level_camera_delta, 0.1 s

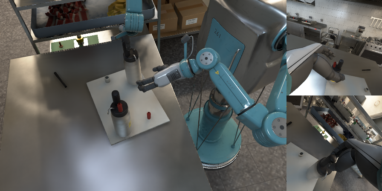R -103 789 863, 0 100 0, -32 0 95, 25, tips 15 25 125, 22 69 126, 6 63 125. L -7 686 583, -59 62 52, 66 0 75, 70, tips 15 -4 124, 21 -89 125, 4 -89 125. Base. Camera 1888, -3 81 59, 100 3 0

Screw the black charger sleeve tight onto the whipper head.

R502479499500498500523t500486499i501511499m500515500 L500500500500500500501t500500500i500500500m500500500 B500500500
